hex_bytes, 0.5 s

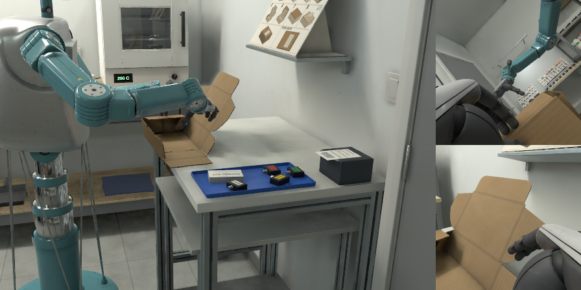R -67 394 1494, -34 78 53, 74 -13 66, 96, tips 15 -10 124, 21 103 125, 4 104 125. L -211 447 1771, 24 69 -68, -23 72 65, 18, tips 15 -32 124, 21 -63 126, 4 -66 126. Base. Camera 1442, 0 30 95, 100 -1 0

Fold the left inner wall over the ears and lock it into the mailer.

4F8B959434B2A419D8000800800800800800800800800800800800800800800800F9E80080080080280F7F97FE8297E4800800800
